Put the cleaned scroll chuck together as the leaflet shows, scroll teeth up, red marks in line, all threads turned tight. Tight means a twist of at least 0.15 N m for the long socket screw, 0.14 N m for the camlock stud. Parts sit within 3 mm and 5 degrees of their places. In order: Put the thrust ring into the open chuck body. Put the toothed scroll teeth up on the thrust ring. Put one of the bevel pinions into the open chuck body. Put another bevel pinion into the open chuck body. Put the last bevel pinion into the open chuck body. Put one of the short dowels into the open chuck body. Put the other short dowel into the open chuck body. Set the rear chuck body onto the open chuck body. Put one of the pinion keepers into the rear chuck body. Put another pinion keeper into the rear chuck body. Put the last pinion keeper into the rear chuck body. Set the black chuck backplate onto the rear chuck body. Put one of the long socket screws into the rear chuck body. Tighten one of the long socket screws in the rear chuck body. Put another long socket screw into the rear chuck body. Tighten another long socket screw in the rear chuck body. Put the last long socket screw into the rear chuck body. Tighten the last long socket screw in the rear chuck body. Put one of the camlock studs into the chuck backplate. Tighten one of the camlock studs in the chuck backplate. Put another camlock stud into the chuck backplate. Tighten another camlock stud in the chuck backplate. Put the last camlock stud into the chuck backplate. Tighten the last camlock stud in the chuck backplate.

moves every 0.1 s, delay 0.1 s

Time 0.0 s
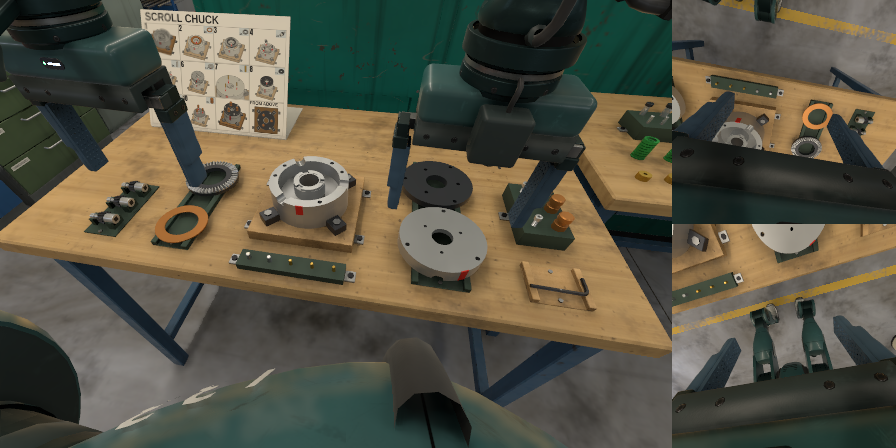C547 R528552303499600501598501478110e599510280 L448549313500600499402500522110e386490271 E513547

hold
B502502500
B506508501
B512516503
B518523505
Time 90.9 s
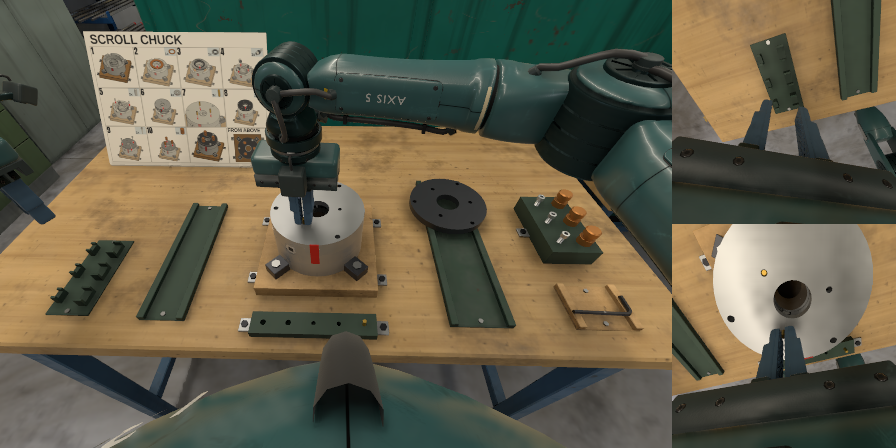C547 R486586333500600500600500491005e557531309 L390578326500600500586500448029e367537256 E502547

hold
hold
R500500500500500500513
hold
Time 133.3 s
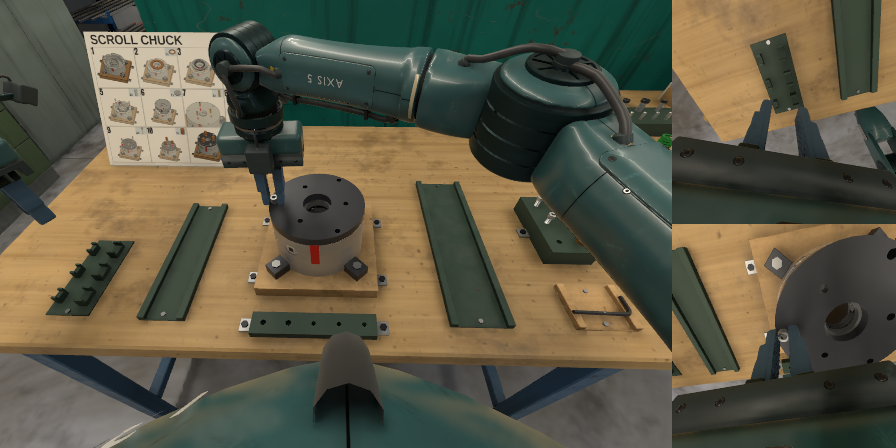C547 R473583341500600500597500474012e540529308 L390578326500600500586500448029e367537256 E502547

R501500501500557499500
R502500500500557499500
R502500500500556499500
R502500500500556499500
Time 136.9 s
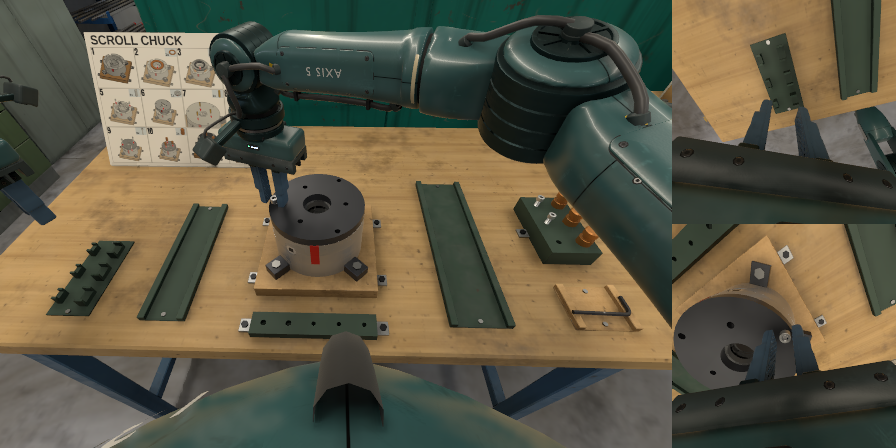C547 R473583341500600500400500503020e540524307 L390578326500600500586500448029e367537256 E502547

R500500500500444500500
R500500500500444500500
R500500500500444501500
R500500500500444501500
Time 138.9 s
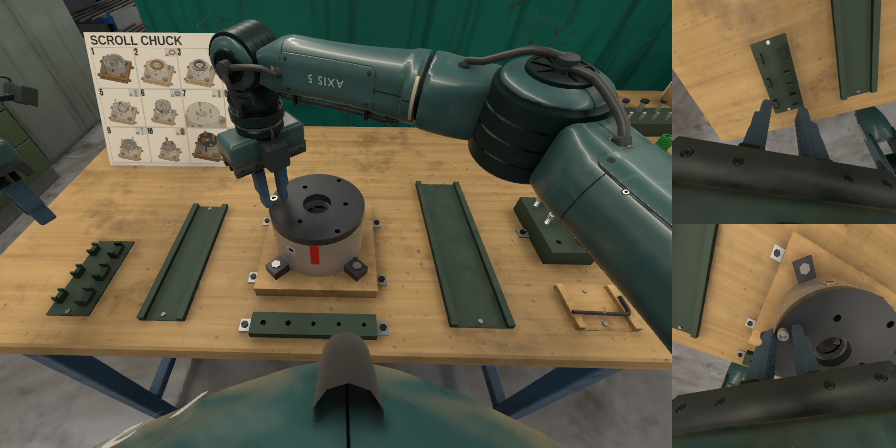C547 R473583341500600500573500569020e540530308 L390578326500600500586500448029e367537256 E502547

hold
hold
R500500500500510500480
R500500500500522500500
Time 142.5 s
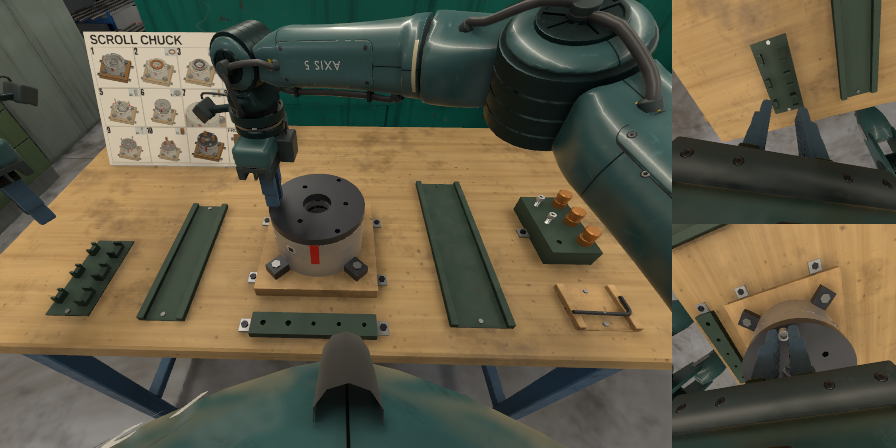C547 R473582341500600500501500600022e539520306 L390578326500600500586500448029e367537256 E502547

R500499500500463500500
R500500500499451500500
R500500501500445500500
R500500500500443500500
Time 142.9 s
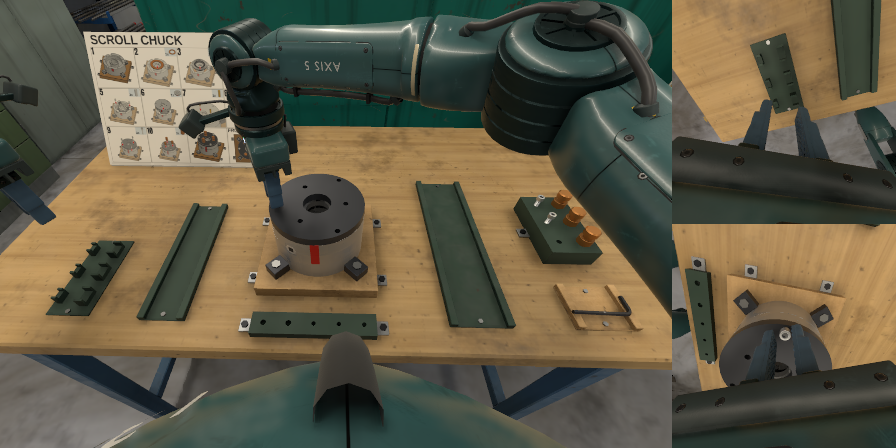C547 R473582341500600500436500577020e539522306 L390578326500600500586500448029e367537256 E502547

R500500500500443501500
R500500500500443501500
R500500500500444500500
R500500500500443500500
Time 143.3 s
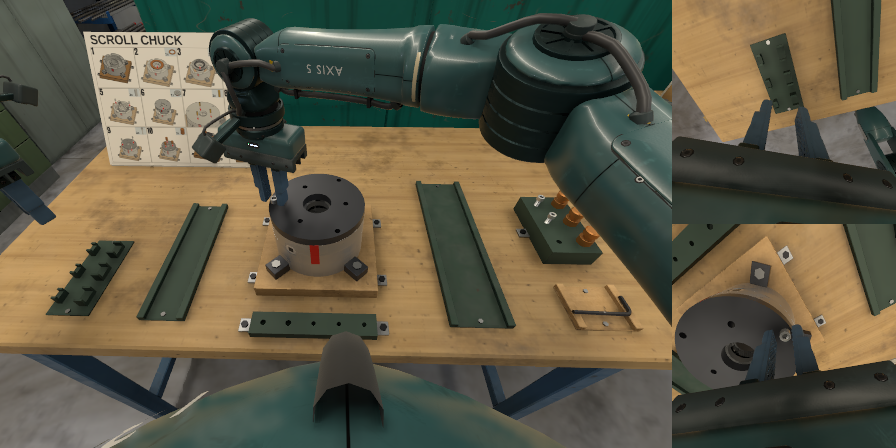C547 R473582341500600500400500504020e540524307 L390578326500600500586500448029e367537256 E502547

R500500500500443500500
R500500501500443500500
R500500500499444500500
R500500500499444500500
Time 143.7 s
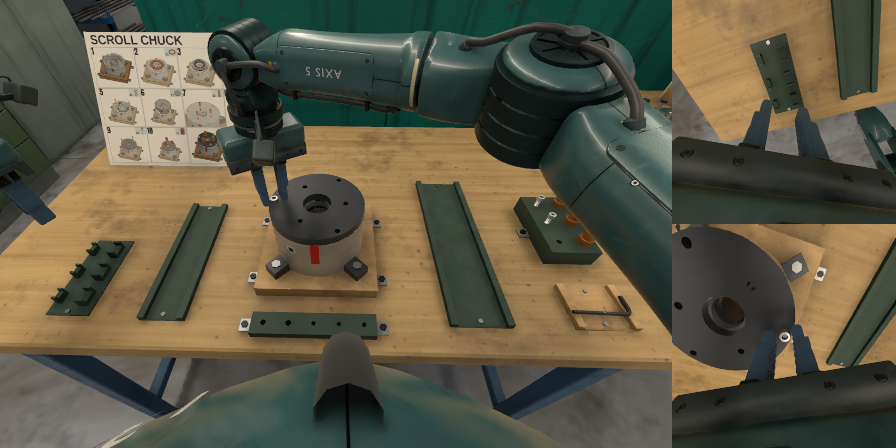C547 R473582341501600500430500429020e540526307 L390578326500600500586500448029e367537256 E502547

R500500500500443501500
R500500500500443501500
R500500500500444501500
R500500500500444500500
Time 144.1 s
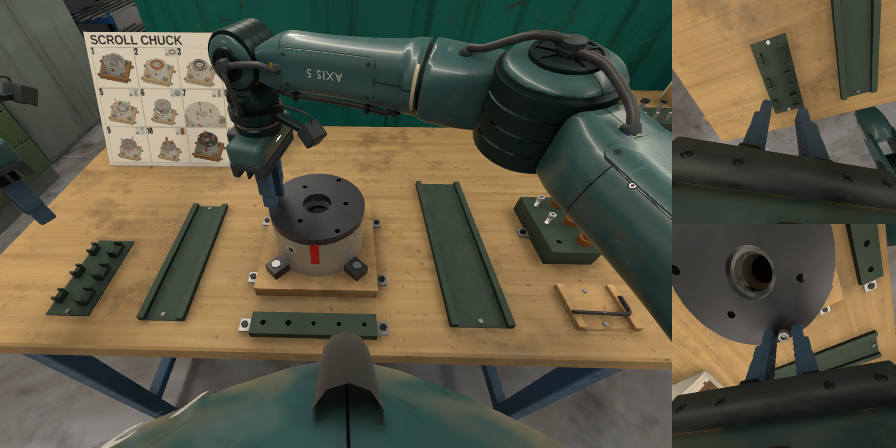C547 R473582341500600500494500400020e540527307 L390578326500600500586500448029e367537256 E502547

R500500500500443500500
R500500500499444500500
R500500500499443500500
R500500500500443500500
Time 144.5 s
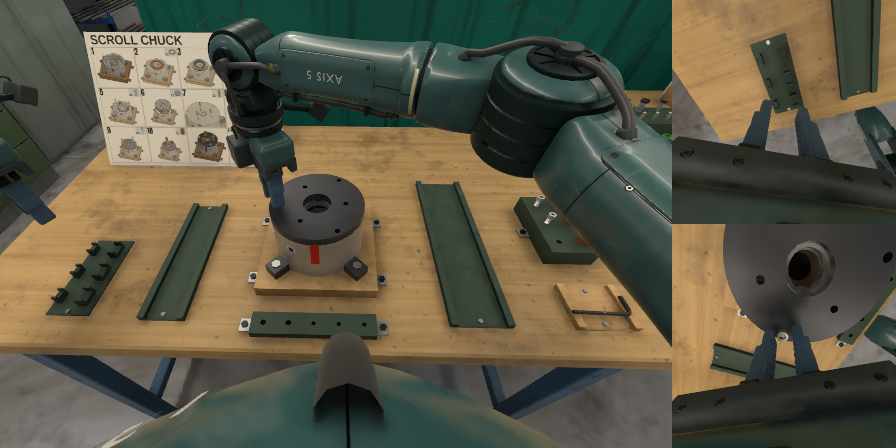C547 R473582341500600500570500428020e540528307 L390578326500600500586500448029e367537256 E502547

R500499500500443501500
R500499500499444501500
R500500500500444500500
R500501500500444500500
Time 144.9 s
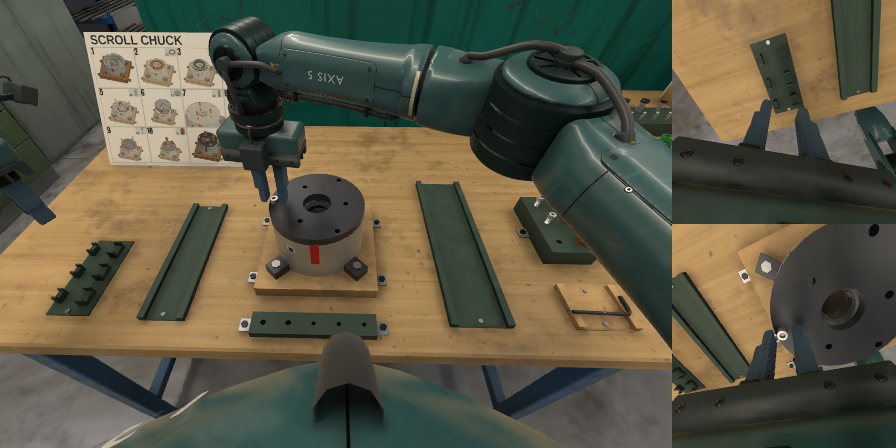C547 R473582341500600500599500514020e540529307 L390578326500600500586500448029e367537256 E502547

R500500500500443500500
R500500500500447500500
R500500500500467500500
R500500500500487500500
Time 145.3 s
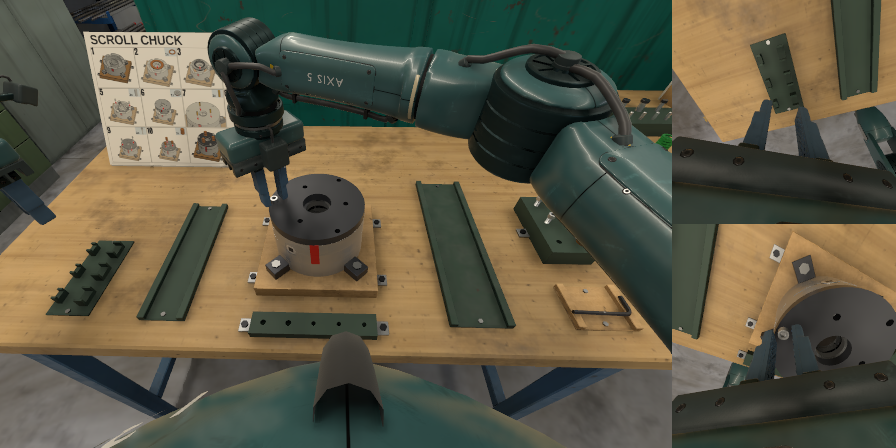C547 R473582341500600500574500567020e540530308 L390578326500600500586500448029e367537256 E502547

hold
hold
R500500500500510500480
R500500500500522500500
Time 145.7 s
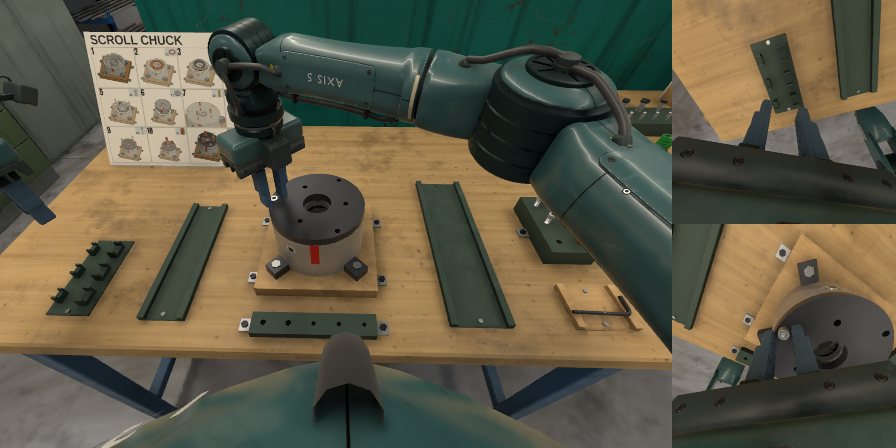C547 R473582341500600500576500565019e540530308 L390578326500600500586500448029e367537256 E502547

R500500500500537500500
R500500500500550500500
R500500500500555500500
R501500500500557499500
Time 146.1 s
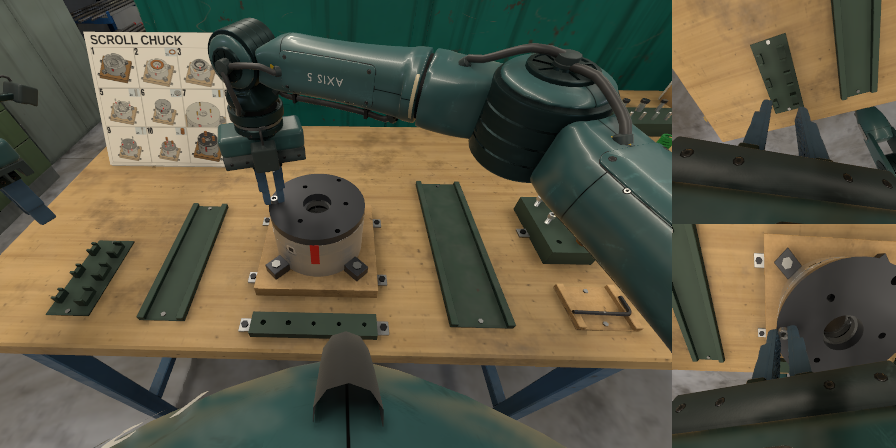C547 R473582341500600500600500505010e540529308 L390578326500600500586500448029e367537256 E502547

R501499500500557499500
R501499500500557499500
R501499500500557499500
R502499500500557499500
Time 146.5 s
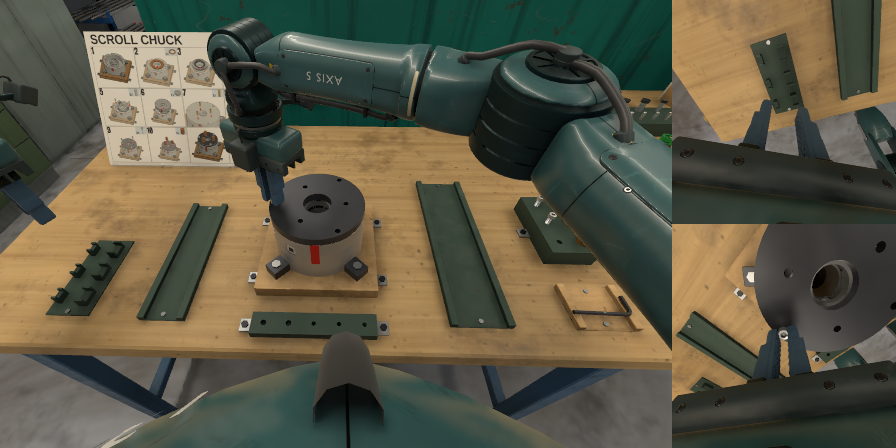C547 R473582341500600500564500423010e540529307 L390578326500600500586500448029e367537256 E502547

R502499500500557499500e500493499
R502499500500557499500
R502499500500556499500
R502499499500557499500
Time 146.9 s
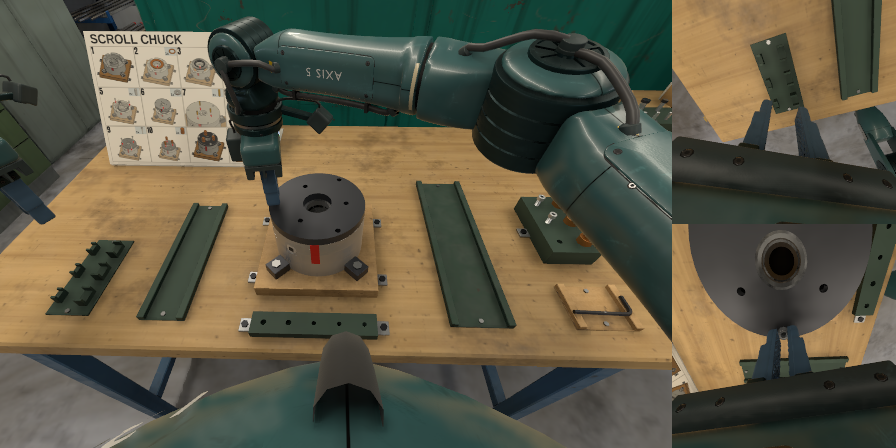C547 R473582342499600500486500401010e540526307 L390578326500600500586500448029e367537256 E502547

R502499499500558499500
R502499499500557499500
R502499499500556499500
R502499498499556499500
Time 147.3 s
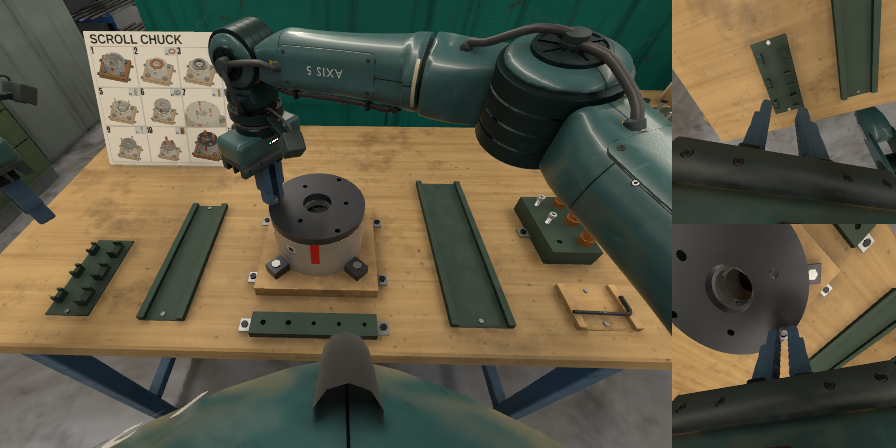C547 R473582342499600501423500436010e540525307 L390578326500600500586500448029e367537256 E502547

R502499498499556499500
R502499498499557499500
R502499498499557499500
R501499498499557499500
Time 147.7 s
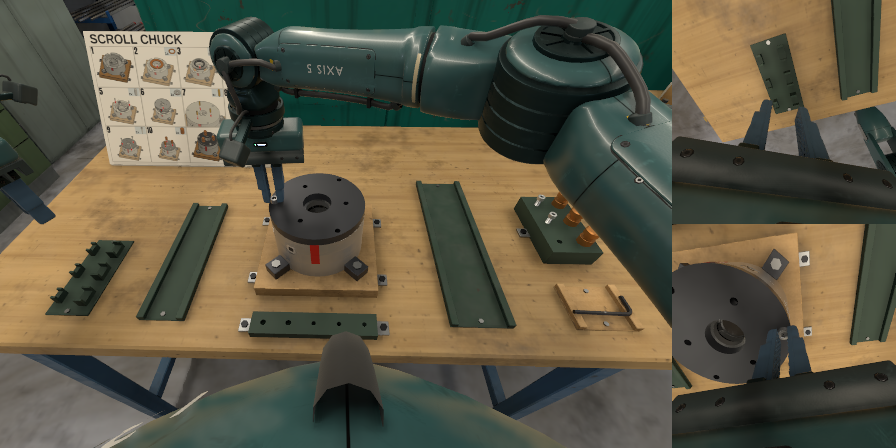C547 R473582342499600501401499514010e540524307 L390578326500600500586500448029e367537256 E502547

R501499498499556499500
R501499498499556499500
R501499498500556499500
R500499498500556499500
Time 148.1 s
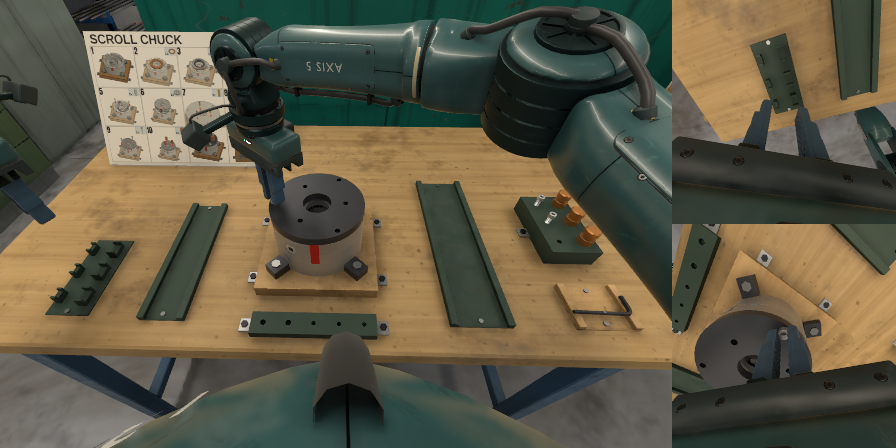C547 R473582342499600501452499588010e540522306 L390578326500600500586500448029e367537256 E502547

R500499498499556499500
R500499499499553500500
R500499499500534500500
R500499499500513500500
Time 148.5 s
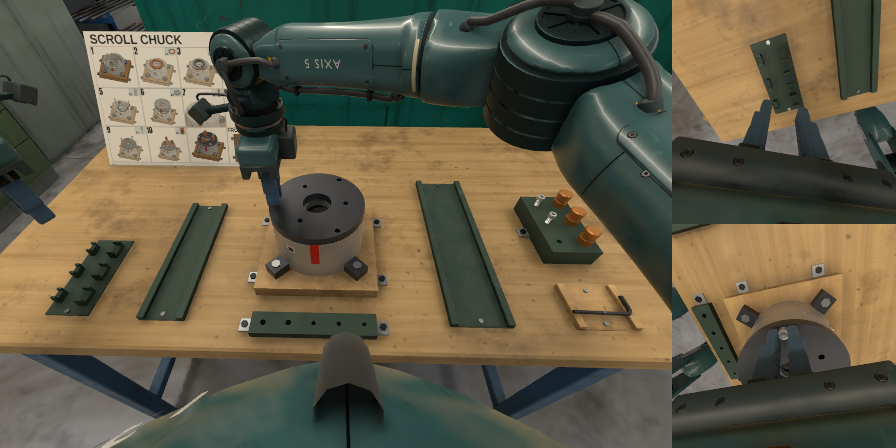C547 R473582342500600500509500600010e539520306 L390578326500600500586500448029e367537256 E502547

hold
hold
R500499499500490500510
R500499499500478500500
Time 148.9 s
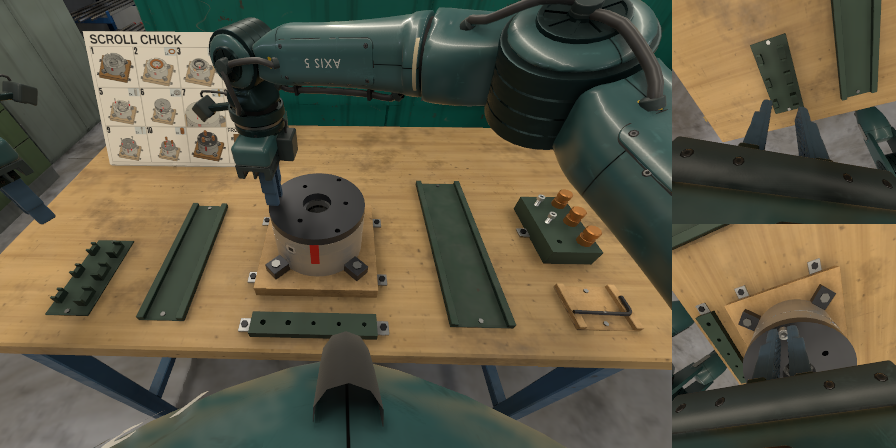C547 R473582341500600500506500600010e539520306 L390578326500600500586500448029e367537256 E502547

R500499499499463500500
R500500500499450500500
R500500501500444500500
R500500500500443500500
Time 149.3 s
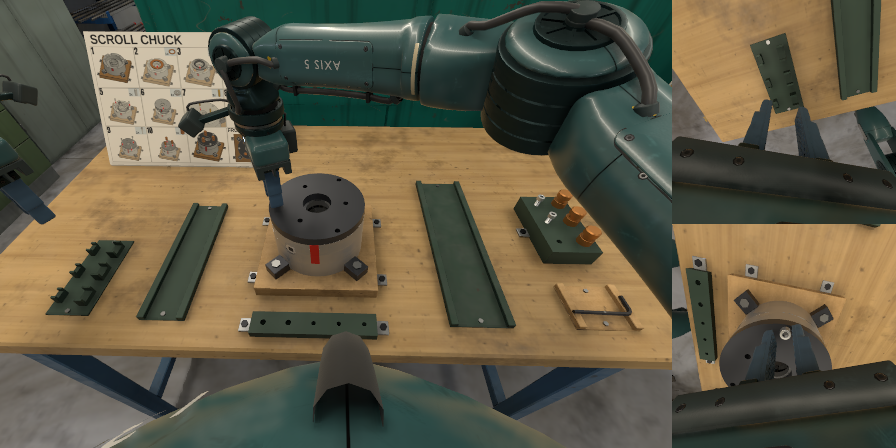C547 R473582341500600500444500583020e539522306 L390578326500600500586500448029e367537256 E502547

R500500500500443501500
R500501500500443501500
R500500500500443500500
R500500500500443500500
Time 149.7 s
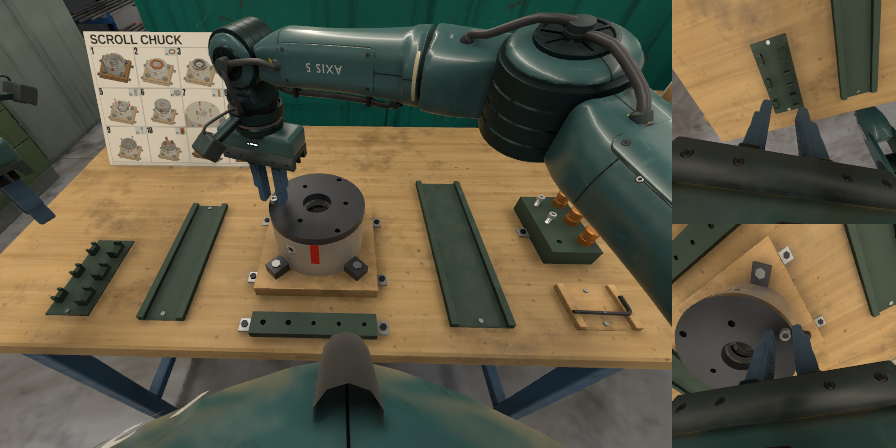C547 R473582341500600500400500502020e540524307 L390578326500600500586500448029e367537256 E502547

R500500500500444501500
R500500501500443501500
R500500500500442500500
R500500500500443500500
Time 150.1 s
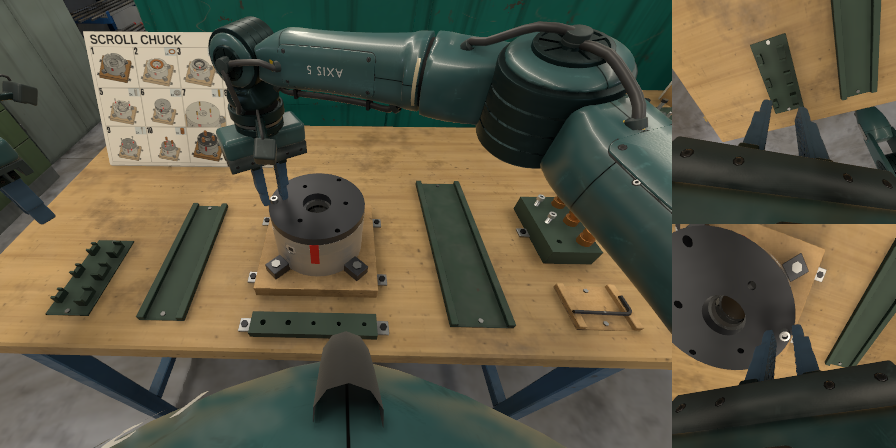C547 R473582341500600500424500435020e540526307 L390578326500600500586500448029e367537256 E502547

R500500500500443500500
R500501500499444500500
R500501500499443500500
R500500500500443501500
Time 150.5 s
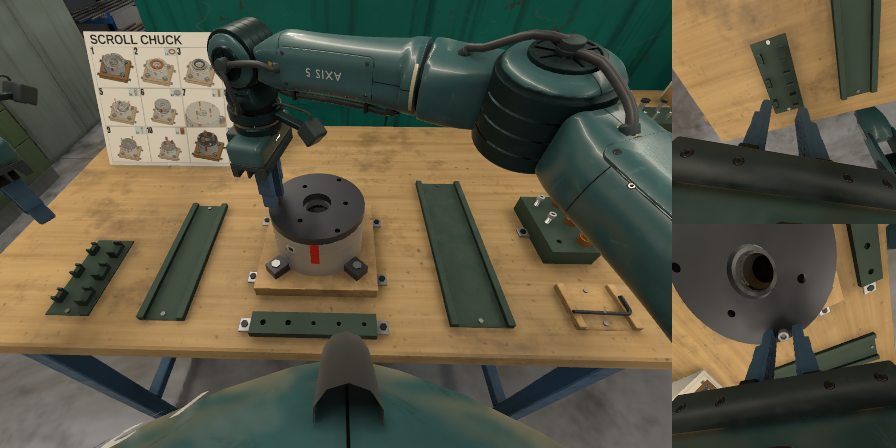C547 R473582341500600500497500400020e540527307 L390578326500600500586500448029e367537256 E502547

R500500500500442501500
R500500500500444500500
R500500500500443500500
R500500500500443500500
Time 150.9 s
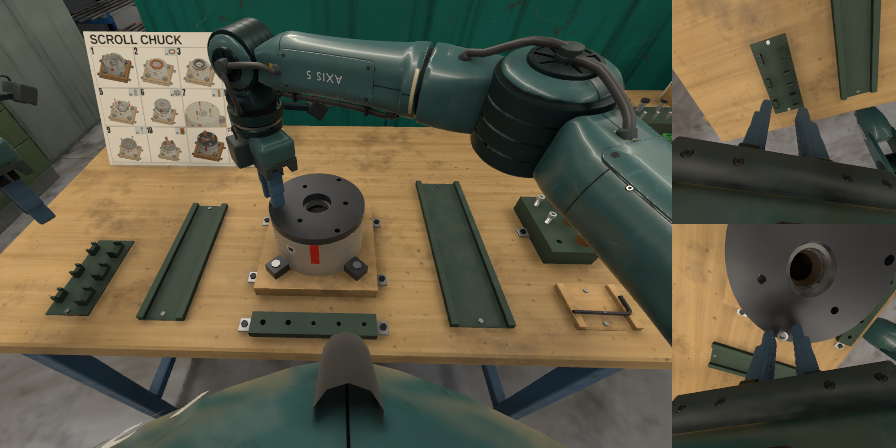C547 R473582341500600500572500431020e540528307 L390578326500600500586500448029e367537256 E502547

R500500500499443500500
R500500500499447500500
R500500500500466500500
hold
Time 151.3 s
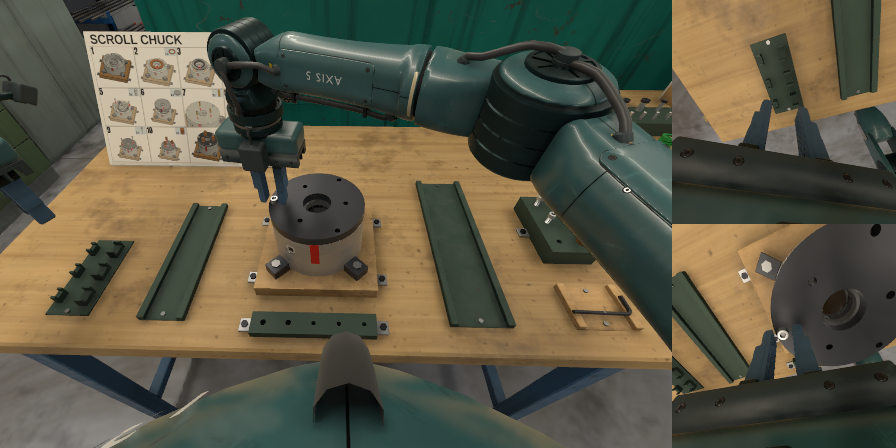C547 R473582341500600500600500496020e540529307 L390578326500600500586500448029e367537256 E502547

R500500500500498500500
hold
hold
R500500500500510500480
R500500500500522500500
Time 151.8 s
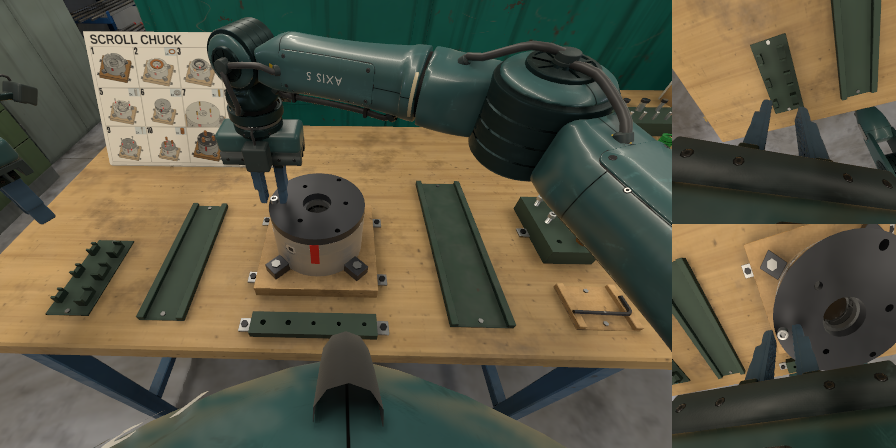C547 R473582341500600500600500495020e540529307 L390578326500600500586500448029e367537256 E502547

R500500500500536500500
R501500500500547500500
R501500500500552500500
R502500500500554499500
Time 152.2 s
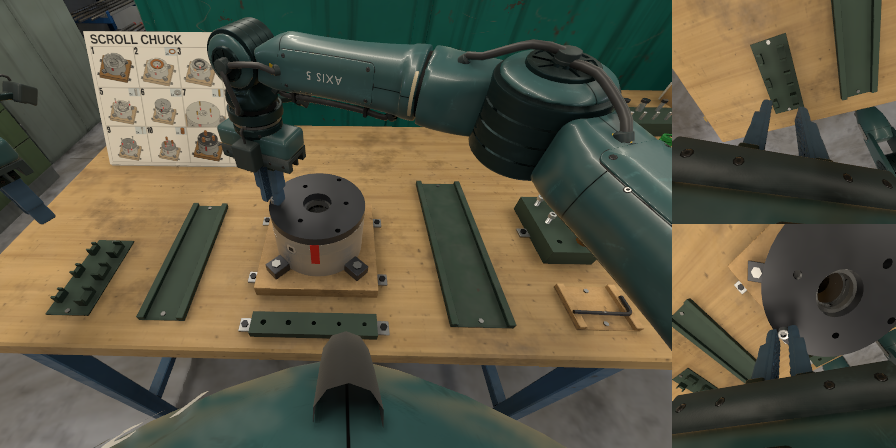C547 R473582341499600500581500442012e540529307 L390578326500600500586500448029e367537256 E502547

R502500500500554499500
R502500500500553499500
R502500500500553499500e500493499
R502500500500554499500
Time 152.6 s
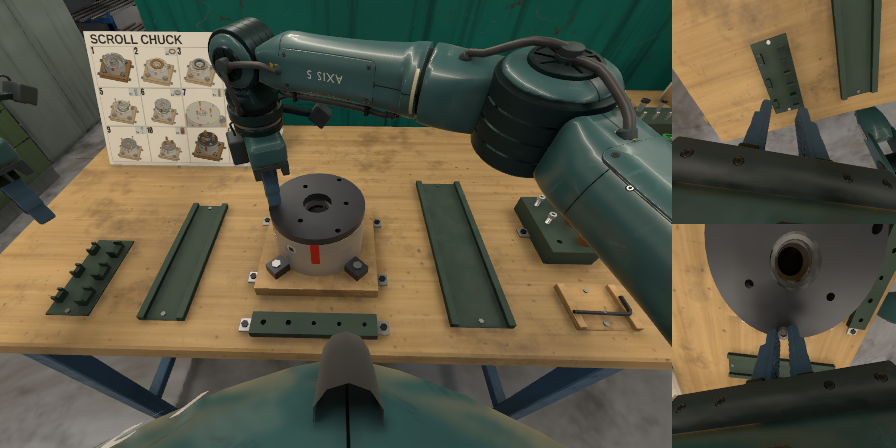C547 R473582341499600500517500401012e540527307 L390578326500600500586500448029e367537256 E502547

R503500499500555499500
R503500499499554499500
R502500499499554499500
R501500499500554499500
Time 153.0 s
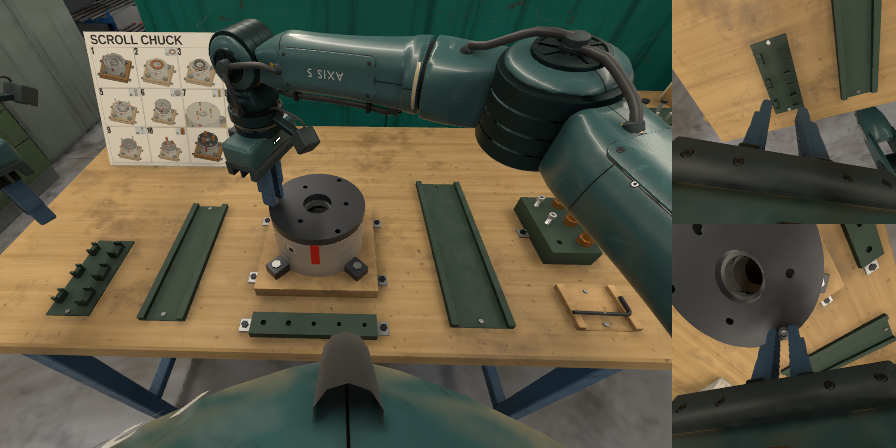C547 R473582342499600500434500425011e540526307 L390578326500600500586500448029e367537256 E502547

R501500499500554499500
R501500499500553499500
R501500499500547499500
R501500499499539499500
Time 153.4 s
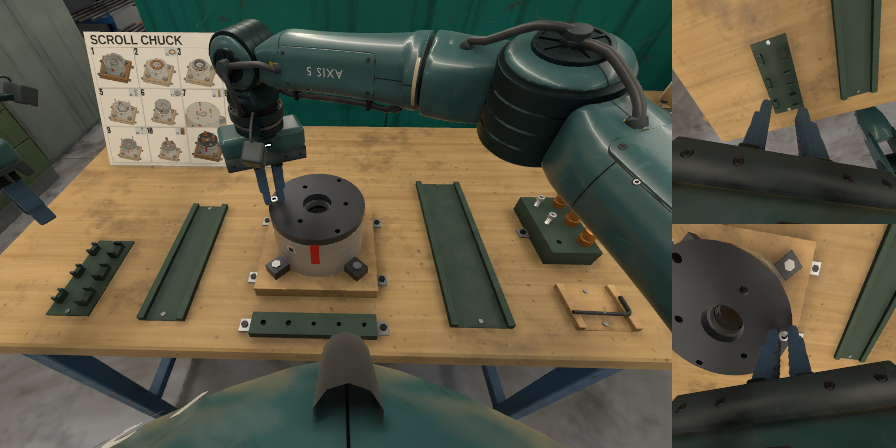C547 R473582341499600500400500491010e540524307 L390578326500600500586500448029e367537256 E502547

R501500499499536499500
R501500499500536499500
R501500499500536499500
R501500499500535499500
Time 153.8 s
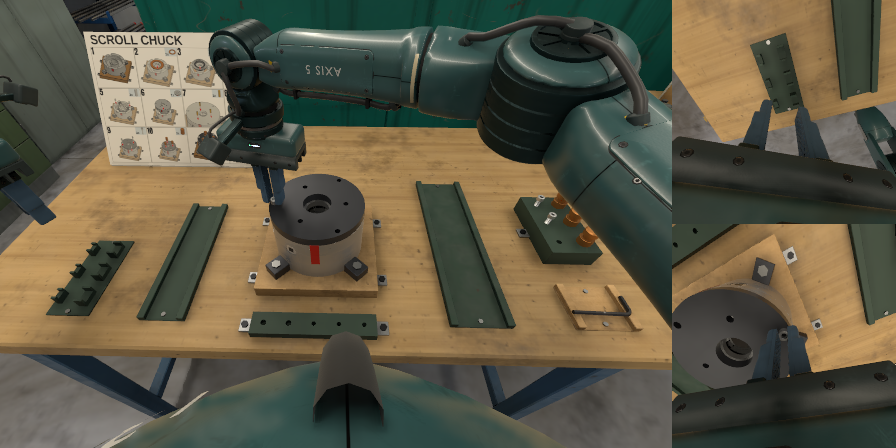C547 R473582341500600500407500536010e540523307 L390578326500600500586500448029e367537256 E502547

R501499499500535499500
R501499499500536499500
R501499499500536499500
R501499499500535500500
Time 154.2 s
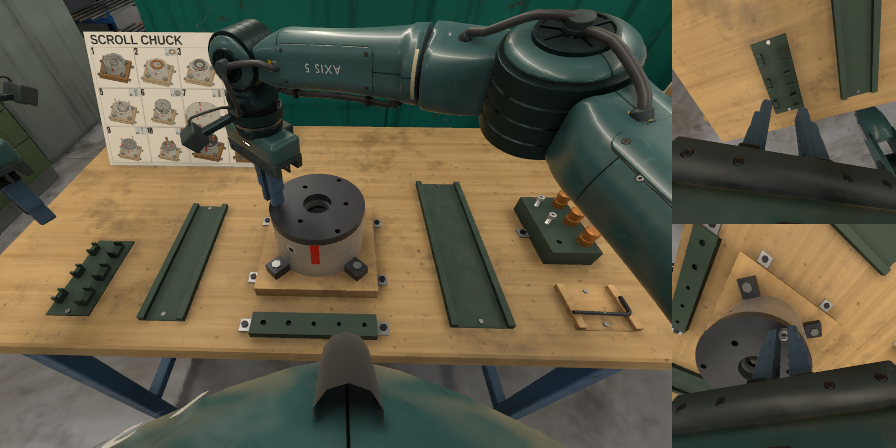C547 R473582341500600500437500578011e539522306 L390578326500600500586500448029e367537256 E502547

R500500500500500500500
hold
hold
hold
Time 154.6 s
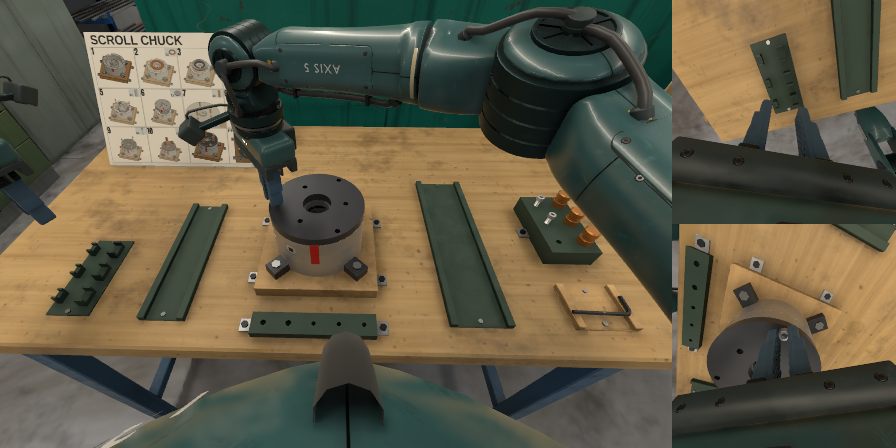C547 R473582342500600500443500582011e539522306 L390578326500600500586500448029e367537256 E502547

hold
R500500499500501500500
R500500499500510500500
R500500500500520500500
R500500500500526500500
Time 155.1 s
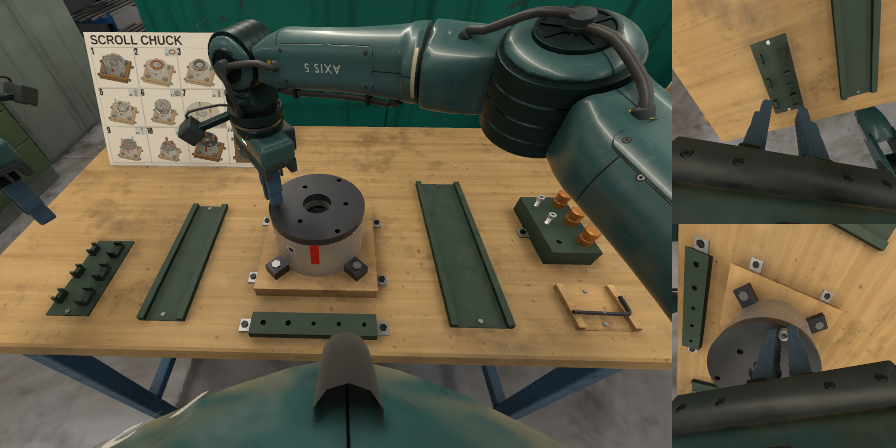C547 R473582341500600501450499587011e539522306 L390578326500600500586500448029e367537256 E502547

R501500500500527500500
R501500500500523499500
R500500499500518499500
R500500499500511500500
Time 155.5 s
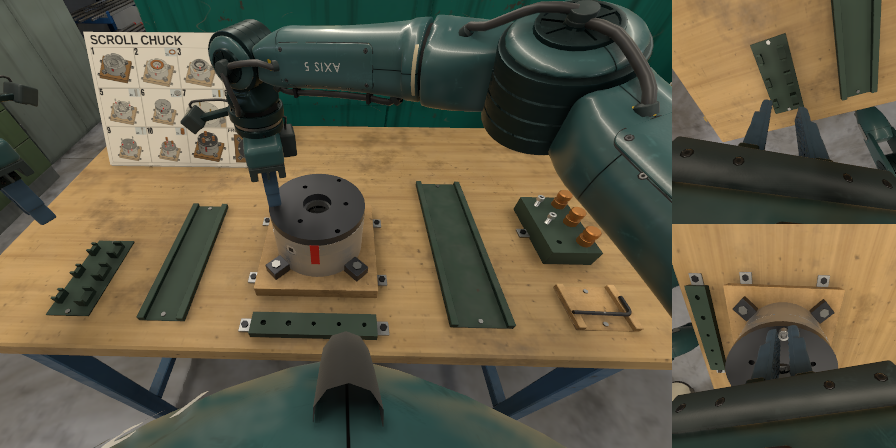C547 R473582342500600501482499598012e539521306 L390578326500600500586500448029e367537256 E502547

hold
hold
R500500499500500500511
hold
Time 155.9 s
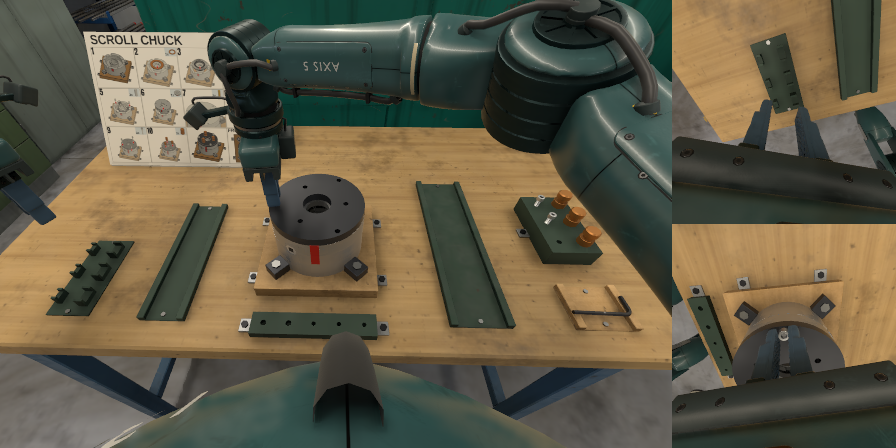C547 R473582341500600501489499599017e539521306 L390578326500600500586500448029e367537256 E502547

hold
hold
R500499501
R500494500
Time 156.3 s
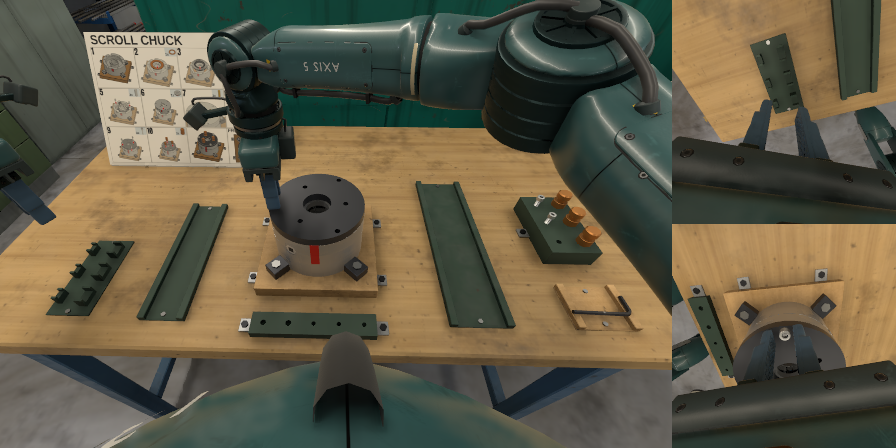C547 R473582342500600501489499599023e539521306 L390578326500600500586500448029e367537256 E502547

R501490500500499500500
R509490501500494500500
R519493502499488500500
R532495503499480500500
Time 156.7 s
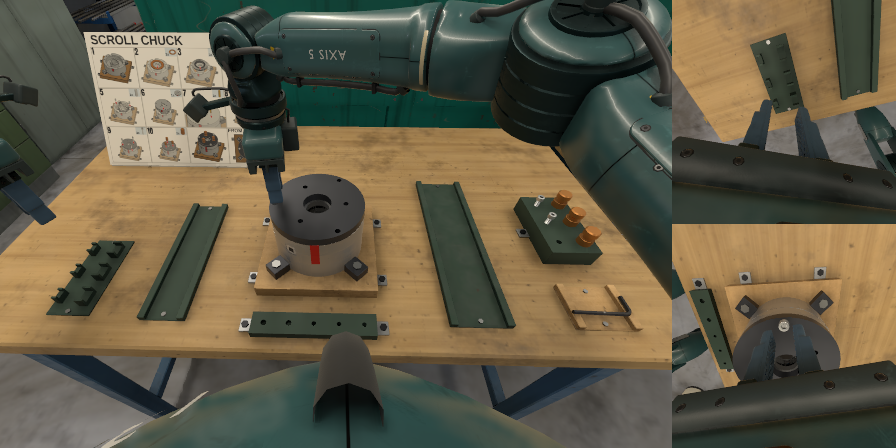C547 R477579342500600500480500598023e543519306 L390578326500600500586500448029e367537256 E502547

R543497503500473500500
R553498504500466500500
R559500504500462500500
R562502504499461500500
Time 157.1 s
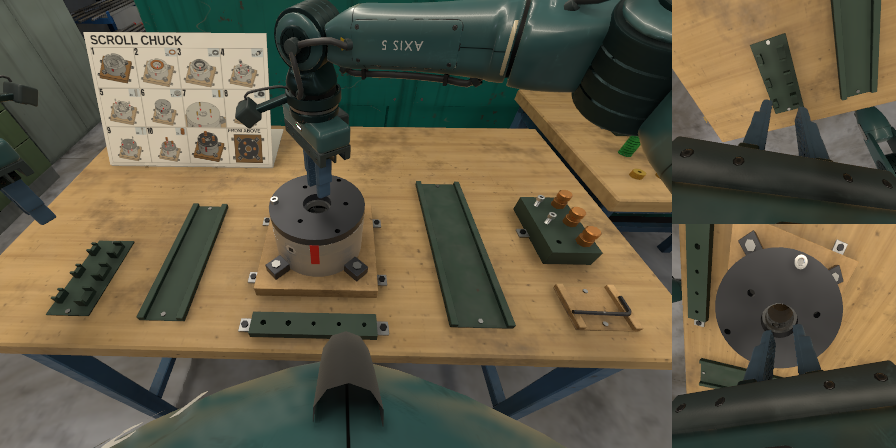C547 R501578344499600501432499574023e564518307 L390578326500600500586500448029e367537256 E502547

R563503504499460500500
R564503505500459500500
R563504505500459500500
R562505505499460500500
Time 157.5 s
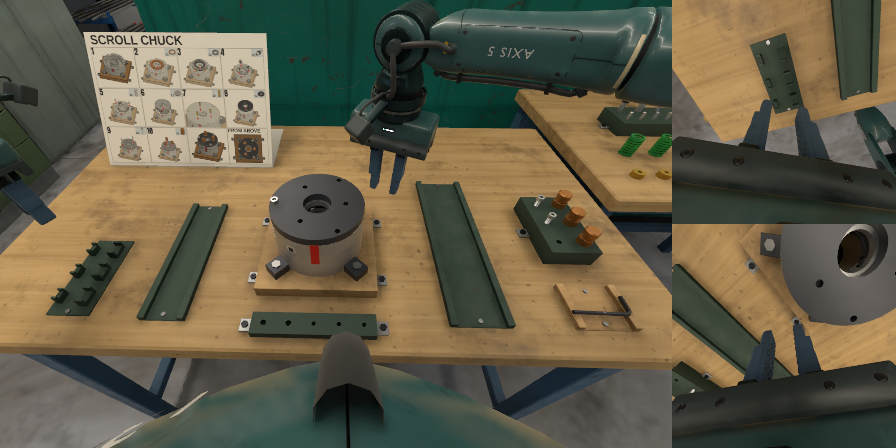C547 R528579346499600501403499523023e587521302 L390578326500600500586500448029e367537256 E502547

R563505505499459500500
R563505504500459500500
R562506504500460500500e534505477
R563507504500459499500
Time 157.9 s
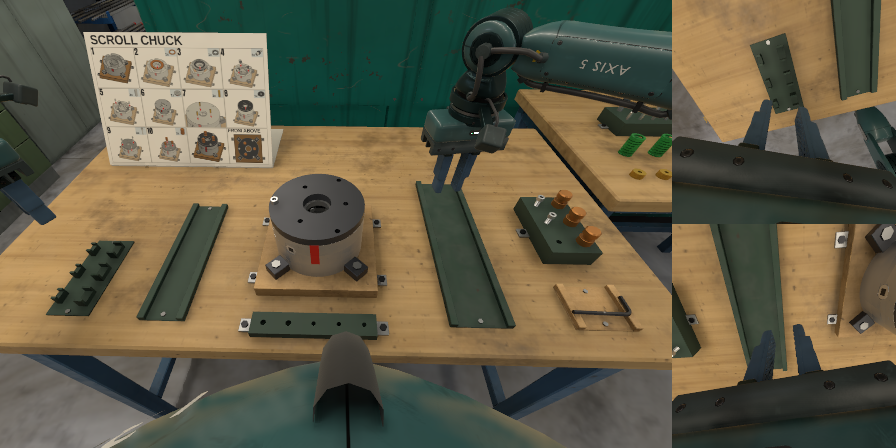C547 R555582348499600500406499465023e603524292 L390578326500600500586500448029e367537256 E502547

R563507505500459500500
R562509505500459500500
R562510505500460500500
R561510504500460500500
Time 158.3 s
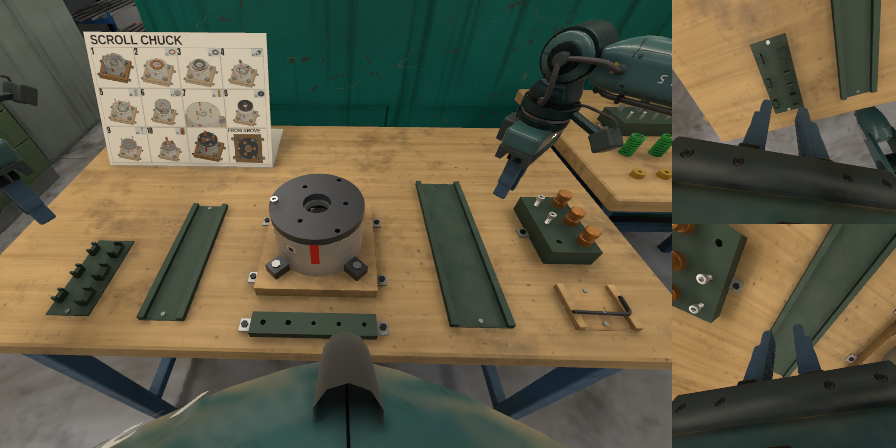C547 R578585350499600500436500423023e614528283 L390578326500600500586500448029e367537256 E502547

R557511504500463500500
R549512504500468500500
R538513503500475499500
R524513502500484499500
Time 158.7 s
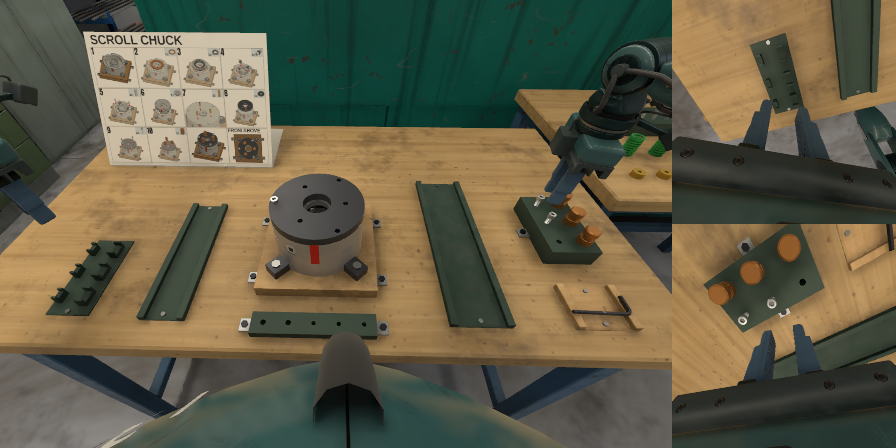C547 R601591351500600500481500402023e618532278 L390578326500600500586500448029e367537256 E502547

R513512501500491500500
R505511500500496500500
R501508500
R500505500
